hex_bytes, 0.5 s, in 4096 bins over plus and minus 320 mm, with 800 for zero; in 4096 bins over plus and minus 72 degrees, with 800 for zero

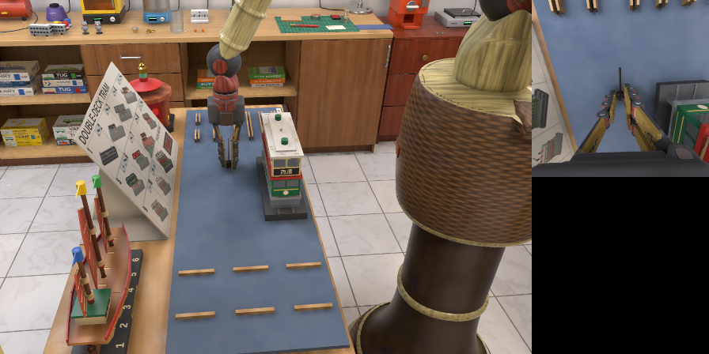R -94 677 1092, 1 100 0, 100 -1 8, 14. Base. Camera 711, 1 56 83, 100 -1 0

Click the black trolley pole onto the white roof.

80280F5C9800800800FF6800800800
